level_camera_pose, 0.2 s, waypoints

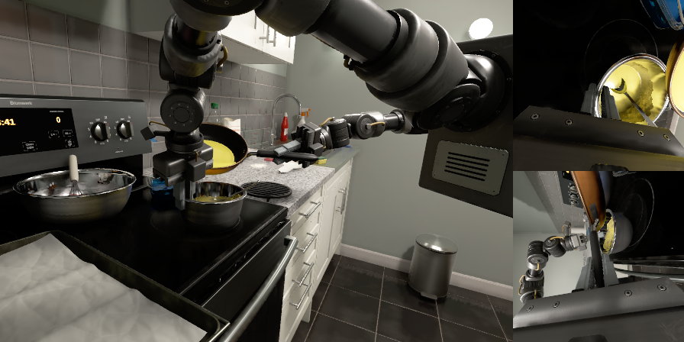R 66 133 744, -80 26 -54, 4 92 39, 15. L -139 214 594, -7 94 32, 62 -21 75, 11. Camera 291, 1 23 97, 100 -6 0
R516533436420526446504592539015 L465553398493594532562479575011

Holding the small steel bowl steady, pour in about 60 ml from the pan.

R517533435419528449500588548000 L466553398493594532562479575000
